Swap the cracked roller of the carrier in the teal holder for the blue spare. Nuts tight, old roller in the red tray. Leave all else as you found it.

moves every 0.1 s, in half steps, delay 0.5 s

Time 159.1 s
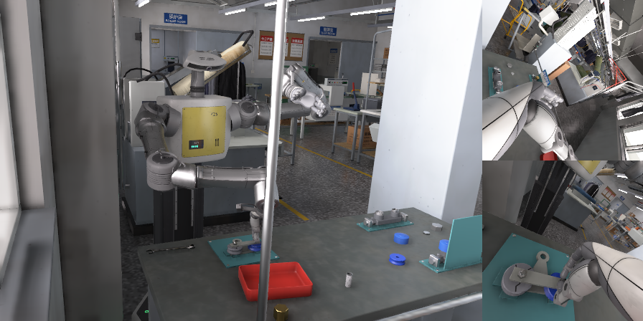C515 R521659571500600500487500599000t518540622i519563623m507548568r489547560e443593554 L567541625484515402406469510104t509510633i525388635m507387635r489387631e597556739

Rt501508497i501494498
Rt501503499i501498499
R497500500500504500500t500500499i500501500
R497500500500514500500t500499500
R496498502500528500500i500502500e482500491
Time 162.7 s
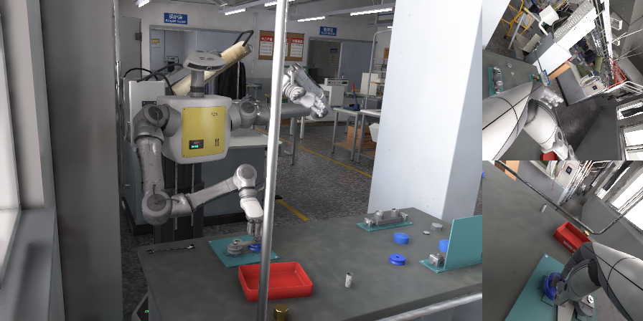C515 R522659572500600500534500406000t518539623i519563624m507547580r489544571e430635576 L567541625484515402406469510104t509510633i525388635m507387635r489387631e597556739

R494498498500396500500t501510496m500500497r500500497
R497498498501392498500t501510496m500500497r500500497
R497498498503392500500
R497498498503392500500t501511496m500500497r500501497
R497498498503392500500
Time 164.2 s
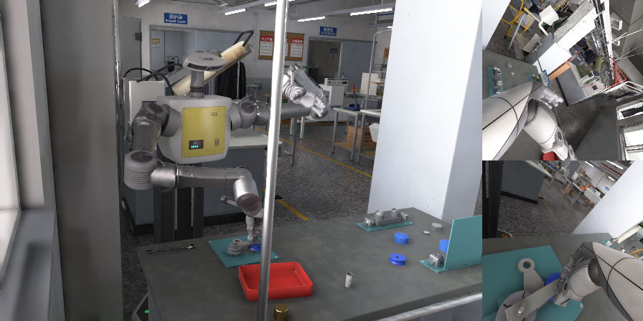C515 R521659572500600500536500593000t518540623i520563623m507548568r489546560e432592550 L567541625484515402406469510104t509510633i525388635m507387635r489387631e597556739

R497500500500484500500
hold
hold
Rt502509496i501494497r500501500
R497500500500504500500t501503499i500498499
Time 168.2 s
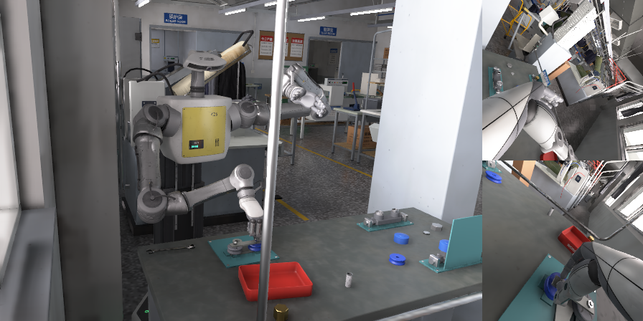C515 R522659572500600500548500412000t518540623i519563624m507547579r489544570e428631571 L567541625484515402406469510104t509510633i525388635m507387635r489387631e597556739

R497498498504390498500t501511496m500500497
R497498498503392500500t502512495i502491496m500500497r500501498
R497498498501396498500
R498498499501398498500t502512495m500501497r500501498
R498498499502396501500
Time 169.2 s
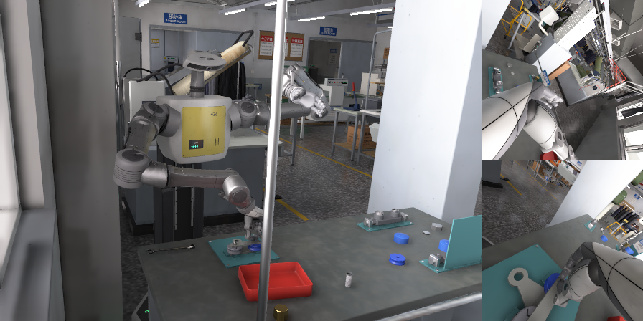C515 R521659572499600499566501575000t518539623i520562624m507548569r489545562e422589548 L567541625484515402406469510104t509510633i525388635m507387635r489387631e597556739

R499498502499472502500
R497498500500488500500
R497498500500496500500
hold
Rt502511496i501492497
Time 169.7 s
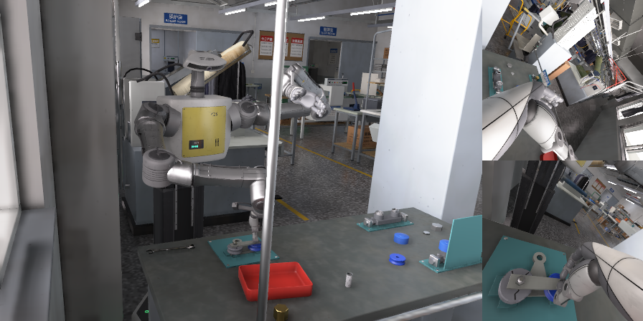C515 R521659572500600500499500600000t518539623i520562624m507549568r488546561e440590552 L567541625484515402406469510104t509510633i525388635m507387635r489387631e597556739

Rt501505498i500496498
R497500500500502500500t500499500i500501500
R497500500500512500500
R497498500500526500500t500499500e483496492
R497498500500548500500t500498500i500502500
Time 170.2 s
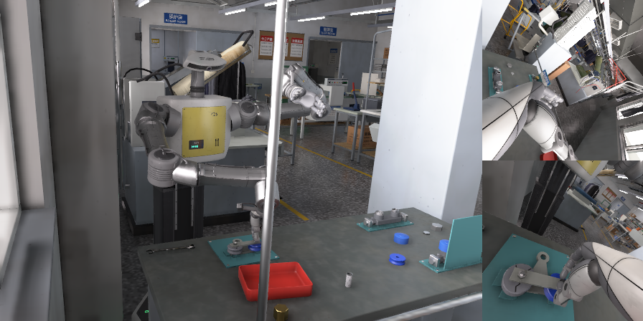C515 R521659572500600500493500600000t518539623i520562624m507549568r488546561e442590553 L567541625484515402406469510104t509510633i525388635m507387635r489387631e597556739

R496494502498568499500t500497500i500503500
R495494504498590499500i500503500
R496494502498606499500t500498500m500499504r500499503
R496496502500610497500i499500500m500499506r500499506
R498498503500604497500m499500506e423532502
R498498506500602497500m499500507r501499506e432594526
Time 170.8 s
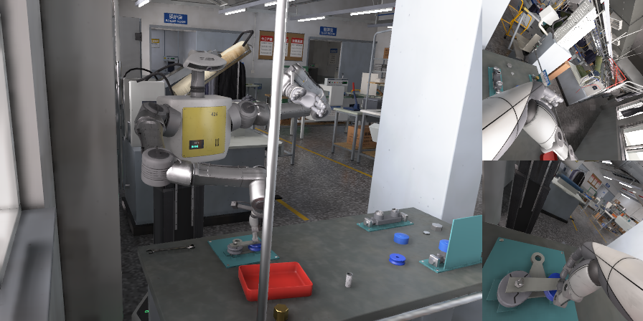C515 R521658572499600500525500597003t517537623i520565624m507549568r488546561e434589550 L567541625484515402406469510104t509510633i525388635m507387635r489387631e597556739

R499500504500608497500m500499506r501498505e450628545
R499500502498610496500m500500502
R498500499498600496500m500500502
R499502502497582498500m500500502r500500501
R499504502497558498500
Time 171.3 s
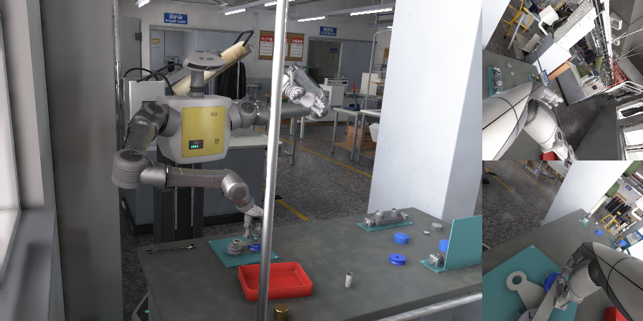C515 R521658572498600500593502537005t517535623i519566624m507548575r489545567e413597549 L567541625484515402406469510104t509510633i525388635m507387635r489387631e597556739

R499504502497536500500
R497502500497516500500
hold
hold
R497498500500500500500
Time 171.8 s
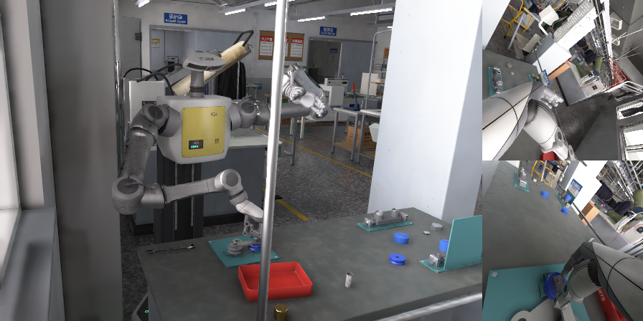C515 R521658572500600501592500460005t517535623i519566624m507547580r489543571e412620561 L567541625484515402406469510104t509510633i525388635m507387635r489387631e597556739

Rt501504500i500497500
R498498499t501506500i500495500
R498498499500498500500t501506500i500497500
R498500499500496500500t501506500i500500499
R497500500500492500500t501503498i501497498
R497500500500482500500t500506497i501493497m500500498r500500498
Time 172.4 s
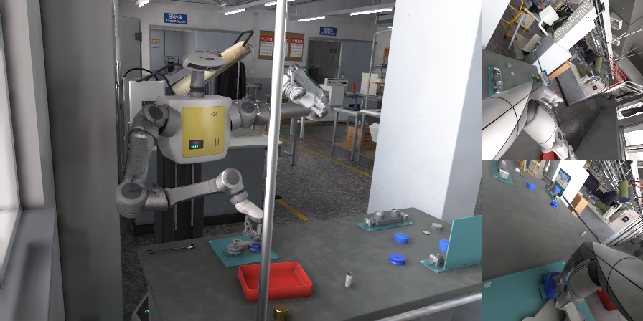C515 R521659572500600500589500454005t517535623i519566624m507547580r489543571e413622562 L567541625484515402406469510104t509510633i525388635m507387635r489387631e597556739

R498498499500464500500m500500496r500500497
R498498499500444500500i501495499r500500497
R496498499501426498500t501507498m500500497r500500497
R496498499503410500500t501508497i501495498m500500497r500500497
R496500499502400501500t501507497m500500497
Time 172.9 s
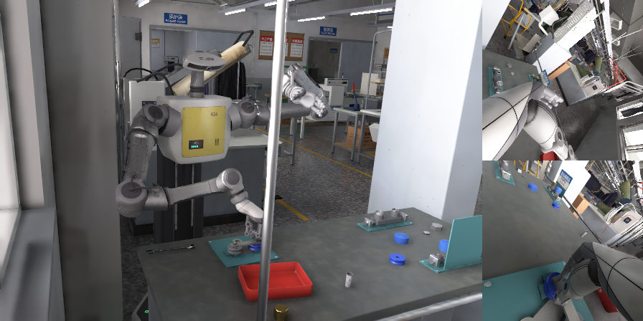C515 R521659572500600500590500456000t518540623i519564624m507547580r489543571e413621562 L566541625484515402406469510104t509510633i525388635m507387635r489387631e597556739

R497500500502398501500i500496499r500501498
R497500500503400500500
R497498500503398500500
R497498500503396500500
R497500500503396500500
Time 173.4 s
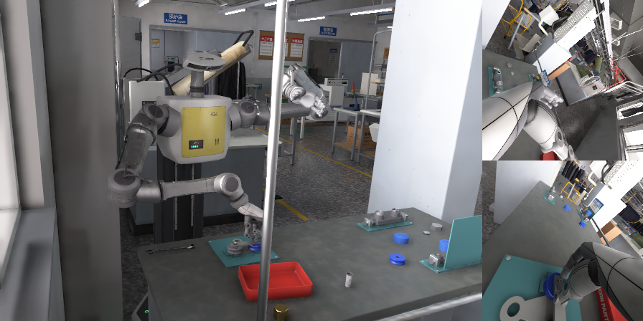C515 R521658572499600500598501519000t518540623i519563623m507547574r489544566e411601551 L566541625484515402406469510104t509510633i525388635m507387635r489387631e597556739

R497500500502402501500t501506498i501494498
R497500500502414501500
R499500502500430503500t501507498m500500499r500501499
R497500500499450502500t501508497i501493497m500501498r500501498
R497500500499468502500
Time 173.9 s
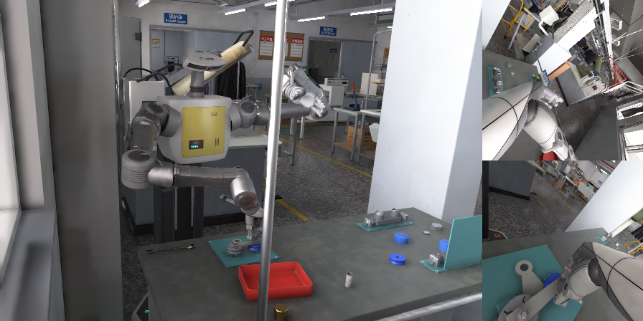C515 R521658572500600500545500589000t518540622i519563624m507547573r489545565e429591549 L567541625484515402406469510104t509510633i525388635m507387635r489387631e597556739

R497500500499484502500t501509496i502491496m500501498r500500498
R496500502500494500500t501510496m500500498
Rt501510496i502490495m500500498r499501498
hold
hold
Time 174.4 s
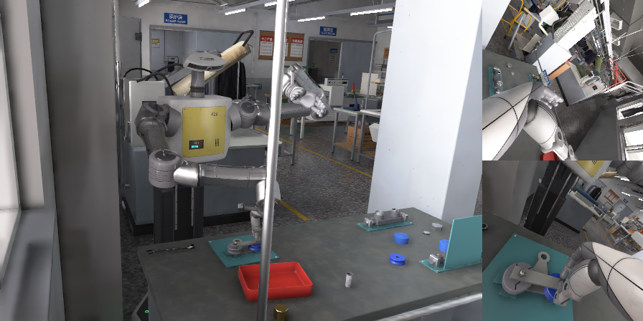C515 R521658571500600500487500599000t518540622i519563624m507547572r489545564e444591553 L567541625484515402406469510104t509510633i525388635m507387635r489387631e597556739

hold
R497498500
R497494500
R497490500
R497486500t501511496m500500499
R499488502
R499492502
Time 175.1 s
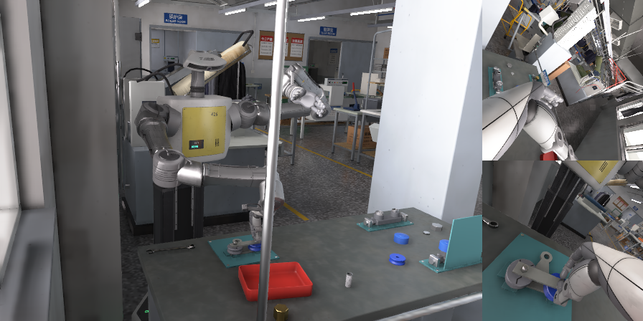C515 R521658571500600500479500598000t518540622i519563624m507548569r488546561e446591554 L567541625484515402406469510104t509510633i525388635m507387635r489387631e597556739

R499494502
R497496500
hold
hold
R494498511500512500500t502510496i501491496
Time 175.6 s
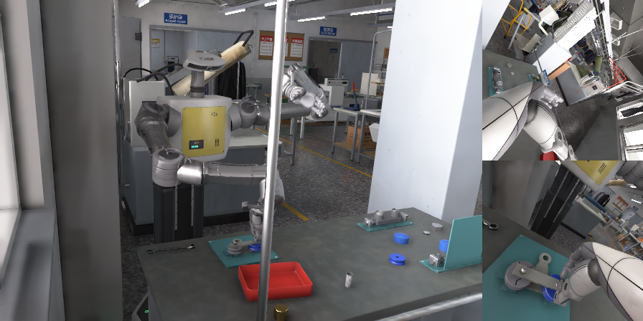C515 R521656572500600500479500598000t518540622i519563624m507548568r488546561e446590554 L567541625484515402406469510104t509510633i525388635m507387635r489387631e597556739

R491498521500528500500t502509496e473498489
R487498533500542500500i501492496e454502485
R484498541500554500500
R482500549500566500500t501508497
R482500554498576499500
R481502558500578497500
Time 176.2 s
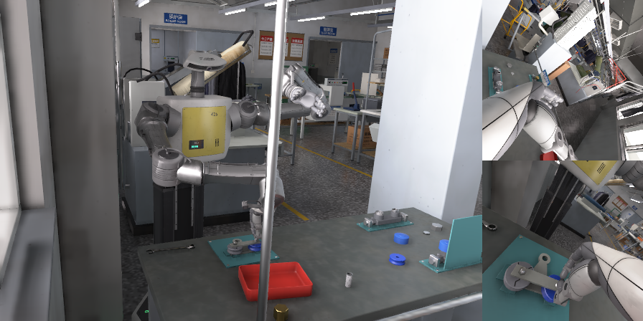C515 R521656572500600500482500598000t518540622i519563624m507548568r488546561e445590553 L567541625484515402406469510104t509510633i525388635m507387635r489387631e597556739

R481506558501578498500
R485522546501574498500
R489538534502566497500
R493544520502548497500
R496540509500530497500
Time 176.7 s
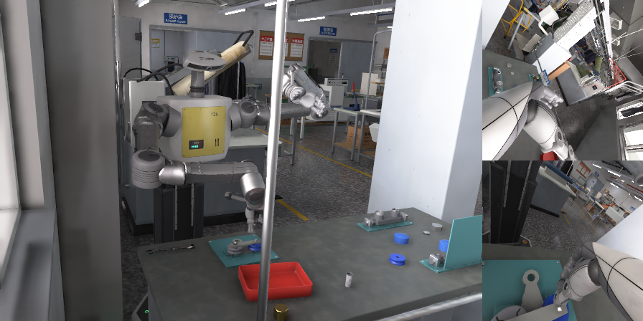C515 R518656584499600499540502592000t518540622i519563624m507548568r488546561e424592549 L567541625484515402406469510104t509510633i525388635m507387635r489387631e597556739

R498532503498520499500
R498522503498514499500
R497512500
R497506500501504498500
hold
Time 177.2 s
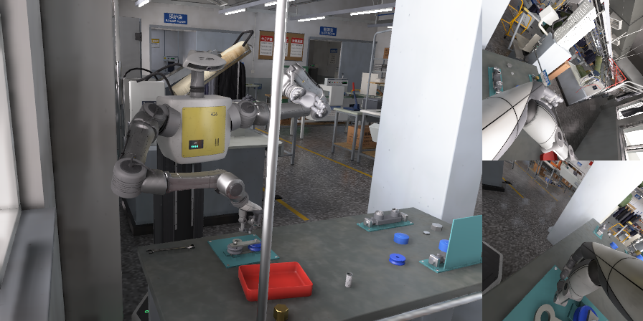C515 R516664593499600500582500557000t518540622i519563624m507548568r488546561e413603552 L567541625484515402406469510104t509510633i525388635m507387635r489387631e597556739

R497502500
hold
hold
Rt501504499i500496499
Rt500501500i500500501
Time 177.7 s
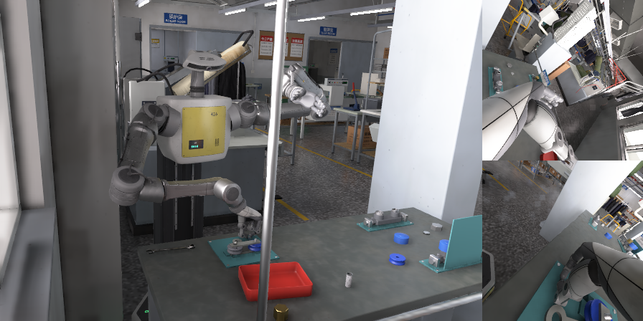C515 R516668594500600501587500549000t518540622i519563624m507548568r488546561e411608554 L567541625484515402406469510104t509510633i525388635m507387635r489387631e597556739

Rt500499500i500501500
hold
Rt500498500i500502500
Rt500498500i500502500
Rt500497500i500503500
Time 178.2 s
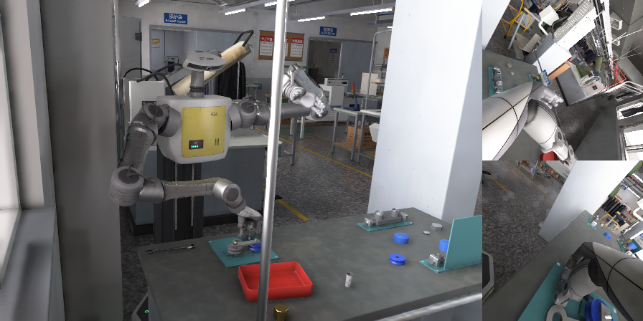C515 R516668594500600501587500549000t518540623i519563624m507548568r488546561e411608554 L567541625484515402406469510104t509510633i525388635m507387635r489387631e597556739

Ri500501500m500499505r500498504
Rt500498500m500499506r500499506
Rm500500506r501499506
Rm500500507r501499506
R497496500i499500500
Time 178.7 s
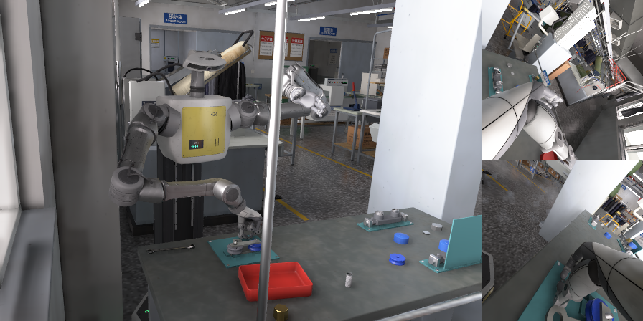C515 R516668594500600501587500549002t518538623i519565624m507548568r488546561e411608554 L567541625484515402406469510104t509510633i525388635m507387635r489387631e597556739

R497490500m500500504r500499503
R497480500
R497468500
R497456500
R496448492500510500500
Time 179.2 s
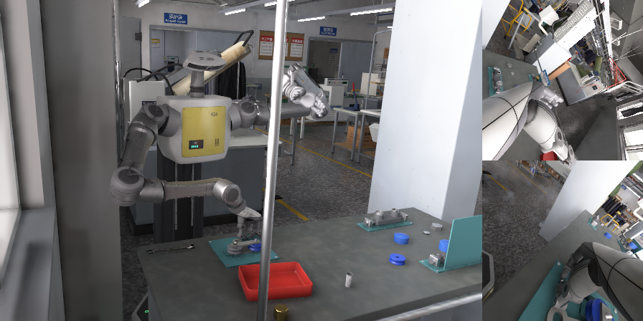C515 R516668594500600501587500549004t517536623i519566624m507547577r489544569e411608554 L567541625484515402406469510104t509510633i525388635m507387635r489387631e597556739

R490446480500526500500
R482458464500544500500
R475474451500562500500
R472490444500572500500
R470496440497574500500
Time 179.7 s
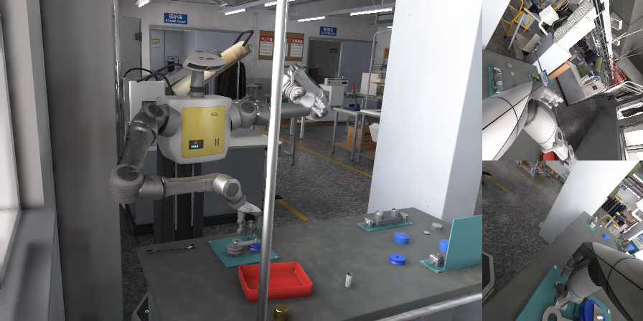C515 R515662594500600500587500549005t517536623i518566624m507547580r489544571e411605552 L567541625484515402406469510104t509510633i525388635m507387635r489387631e597556739

R473498439497574500500
R473498439497576500500
R473500439497576500500
R472504441497574500500
R480514454497558500500
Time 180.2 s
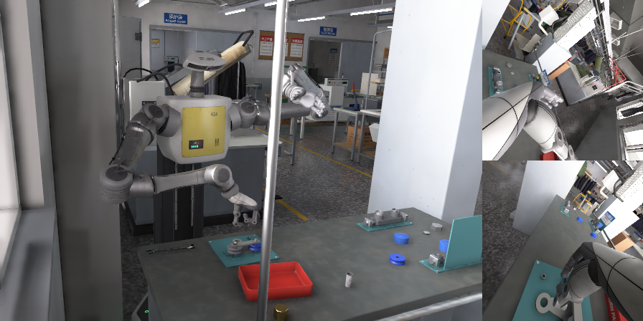C515 R511653584500600501600500508005t517536623i518566624m507547580r489544571e402607554 L566541625484515402406469510104t509510633i525388635m507387635r489387631e597556739

R487528475499534502500e505524514
R494534491499514502500e503516510
R497526498
R497514500
hold
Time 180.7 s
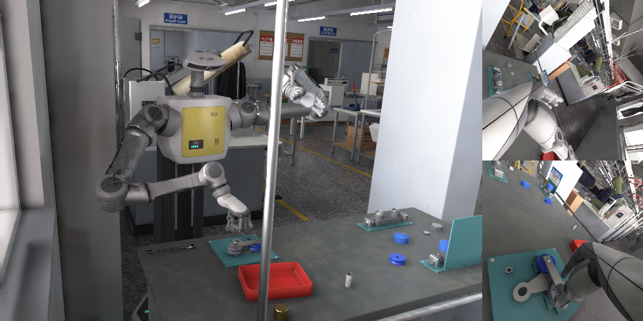C515 R504653566500600501580500440005t517535623i518566624m507547580r489544571e398620561 L567541625484515402406469510104t509510633i525388635m507387635r489387631e597556739

hold
hold
hold
hold
Re503516512
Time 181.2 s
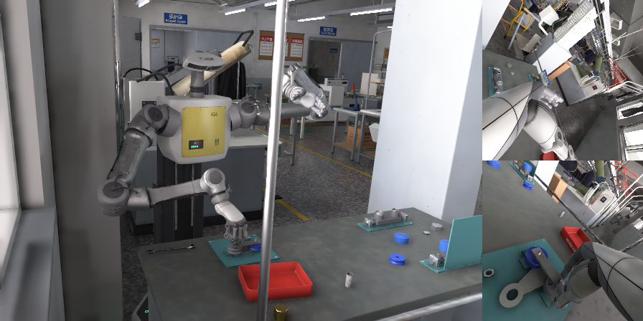C515 R503660564500600500573500432005t517535623i518566624m507547580r489544571e398622563 L567541625484515402406469510104t509510633i525388635m507387635r489387631e597556739

R499498502e505544534
R499500502e510566553
Re514572561
Re517566561
hold
Re506516515
hold
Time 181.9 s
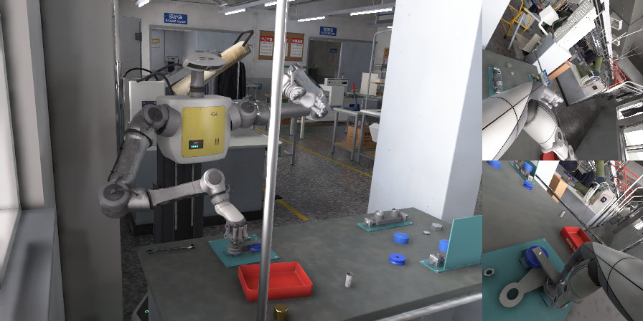C515 R503659564500600500574500432005t517535623i518566624m507547580r489544571e399630569 L567541625484515402406469510104t509510633i525388635m507387635r489387631e597556739

hold
Rt500501500i500499500
Rt501504500i501496500
R499498502500498500500t501505500i501495500
R499498502500496500500t501506500i501494500
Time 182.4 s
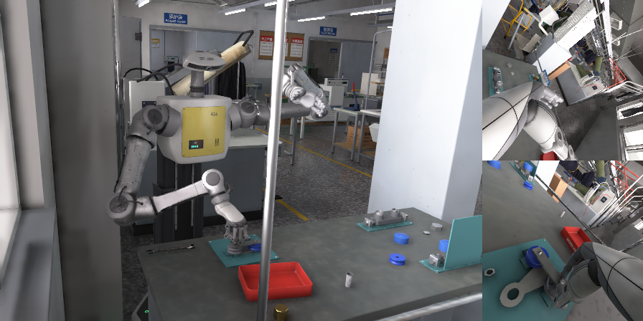C515 R503660564500600500574500432005t517535623i518566624m507547580r489544571e401639578 L567541625484515402406469510104t509510633i525388635m507387635r489387631e597556739

Rt500501499i500498499
R497500500501498498500t500505498i500495497
R497500500500496500500m500500497r500500497
R496500502500486500500t500506498i501495497
R496500502500472500500t500505498m500500496r500500497
R497500500501452498500t500506498m500500497r500501497
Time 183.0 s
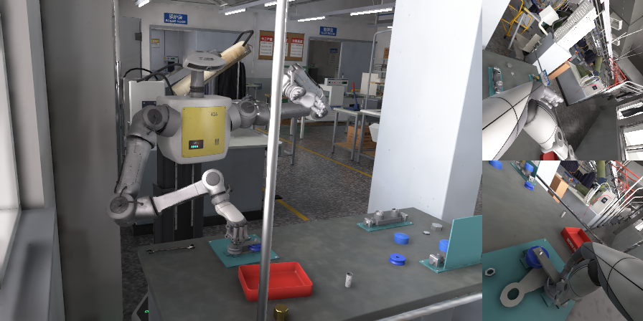C515 R503659564500600500575500433000t518539623i519563625m507547580r489544571e401639577 L567541625484515402406469510104t509510633i525388635m507387635r489387631e597556739

R496498499501434498500t500506498i501493497m500500497
R496498499500416500500t500507498m500500497r500501497
R497498498500404500500t500508497i501492497m500500497r500501497
R497498498503400500500t501509497i502491497m500500497
R497498498503400500500t501510497i502491496m500501497r500501498
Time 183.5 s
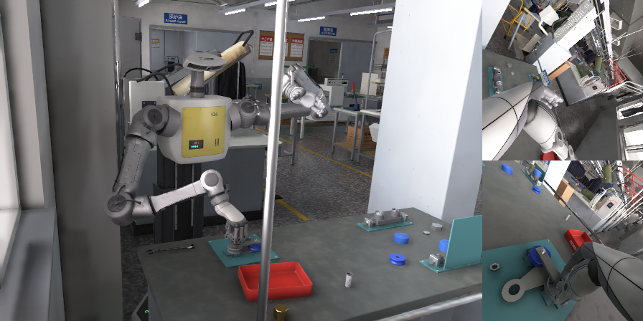C515 R503659564500600500581500442000t518540622i519563624m507547576r489544568e398637576 L567541625484515402406469510104t509510633i525388635m507387635r489387631e597556739

R497498500503400500500t501511496i502490495r500501498e541428453
R497498500503398500500t501511496m500501498
R497498500503398500500t501510496r500500498
R498498499501398498500t501510496
R500500500503398500500t501510496m500500499r500500499
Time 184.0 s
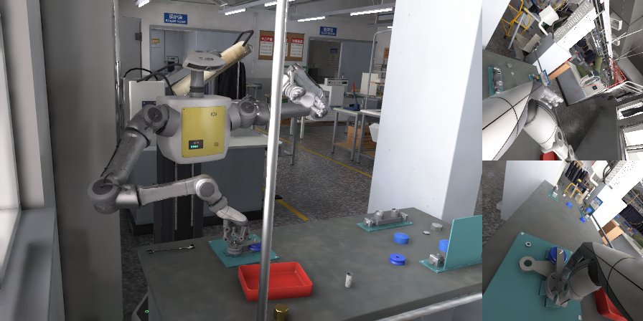C515 R503659564499600499598501522000t518539622i519562624m507547571r489545563e393613558 L566541625484515402406469510104t509510633i525388635m507387635r489387631e597556739

R500498500502400501500t501510496
R500498500500408500500t501510496
R499498502499420502500t501510496
R499498502499440502500t501510496
R499498502499460502500t501510496
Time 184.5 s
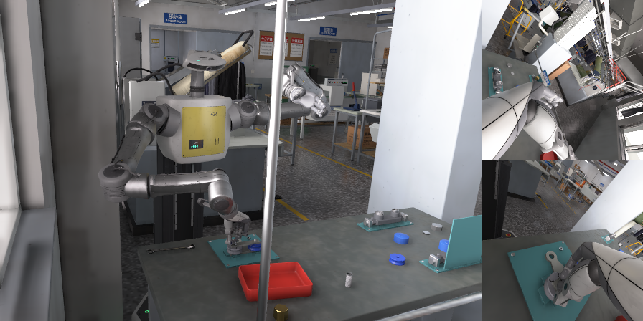C515 R503659564501600500543500590000t518540622i519562624m507549569r489546560e411603552 L567541625484515402406469510104t509510633i525388635m507387635r489387631e597556739

R497500500500478500500t501510496
Rt501511496
Rt501510496
Rt501510496
Rt500508497i501493497
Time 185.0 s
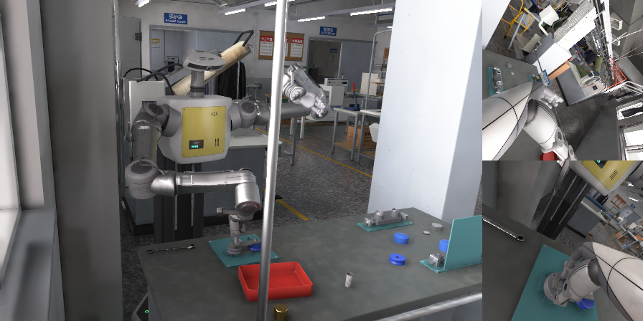C515 R503659564500600500479500598000t518540622i519562624m507549568r489546560e427600552 L567541625484515402406469510104t509510633i525388635m507387635r489387631e597556739

R497500500500502500500t500503499i500497499
R497500500500506500500t500499500i500501500
R497500500500516500500
R497498500500532500500t500499500i500502500
R497496500500558500500t500498500
R496494502498582499500t500497500i500503500
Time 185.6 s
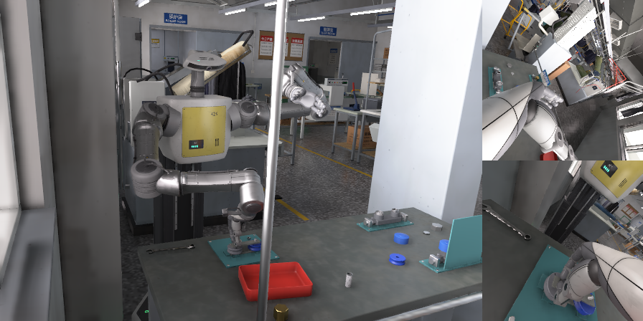C515 R503659564500600500470500595000t518539623i519562624m507549568r489546560e429600552 L567541625484515402406469510104t509510633i525388635m507387635r489387631e597556739

R496496502498602499500i500502500m500499505r500498504e404514497
R496494502498616499500m500499506r500497507
R496496502500622497500m499500506r500497507
R498496503500624497500i499500500m499500506r500499506
R498498503500624497500m500499506r500500504e418554538
